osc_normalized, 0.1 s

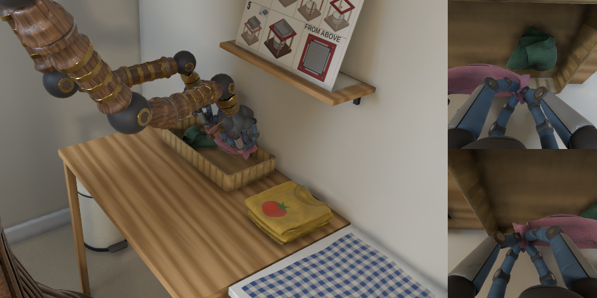R 817 38 100, 43 6 -90, 52 80 30, 10, tips 0 -9 178, 19 1 174, 0 21 175, -13 3 179. L 783 244 109, 42 6 -90, -74 60 -30, 3, tips 0 2 178, 20 -3 175, 0 -20 176, -13 1 178. Base. Camera -43 -1222 998, 45 73 -52, 87 -50 5

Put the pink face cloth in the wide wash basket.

[0.010, 0.003, -0.081, -0.005, 0.024, -0.004, 1.00, 0.000, 0.000, 0.000, 0.000, 0.000, 0.000, 0.000, 0.000, 0.000, 0.000, 0.000, 0.000, 0.015, 0.002, -0.077, -0.006, 0.051, 0.000, 1.00, 0.000, 0.000, 0.000, 0.000, 0.000, 0.000, 0.000, 0.000, 0.000, 0.000, 0.000, 0.000, 0.000, 0.000, 0.000]
